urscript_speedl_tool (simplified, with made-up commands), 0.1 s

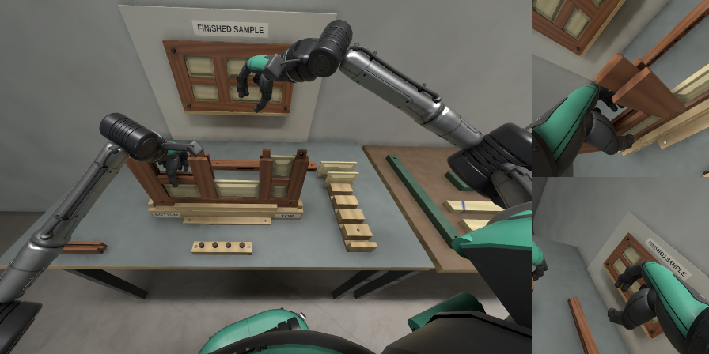R -32 193 458, -31 91 29, -64 -42 64, 39, tips 15 20 124, 24 74 125, 7 73 125, -10 40 66, -21 39 60. L -241 377 360, -14 99 -4, 1 -4 -100, 52, tips 15 -14 124, 23 -80 125, 5 -82 124, -10 -40 66, -22 -39 60. Base. Head -18 41. Camera 1324, 2 72 69, 100 -3 0

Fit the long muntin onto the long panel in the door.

right: speedl(in_tool([-0.103, -0.113, 0.009, 0.07, -0.04, 0.23]), a=5)
right: rq_move(151)
right: set_thumb([0.000, 0.000, 0.000])
right: set_index([0.000, 0.000, 0.000])
right: set_middle([0.000, 0.000, 0.000])
right: set_ring([0.000, 0.000, 0.000])
right: set_little([0.000, 0.000, 0.000])
left: speedl(in_tool([-0.017, 0.007, -0.170, 0.00, 0.00, 0.00]), a=5)
left: rq_move(123)
left: set_thumb([0.000, 0.000, 0.000])
left: set_index([0.000, 0.000, 0.000])
left: set_middle([0.005, 0.018, -0.011])
left: set_ring([0.000, 0.000, 0.000])
left: set_little([0.000, 0.000, 0.000])
set_base([0.000, 0.000, 0.00])
set_head([0.00, 0.00])
